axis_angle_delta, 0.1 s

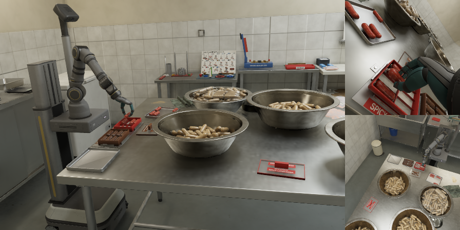R 463 -146 925, 0 -1 -100, 100 1 0, 18, tips 13 25 105, 18 55 105, 3 55 105. Base. Camera 1143 -1673 1433, -25 92 -30, 97 24 -6

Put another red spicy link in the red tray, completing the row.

position: 0.0 0.1 -1.1; gripper: 0.3; thumb: 0.1 0.7 -0.2; index: 0.0 -0.4 -0.1; middle: 0.0 -0.2 -0.1
base: 0.0 0.0 0.0
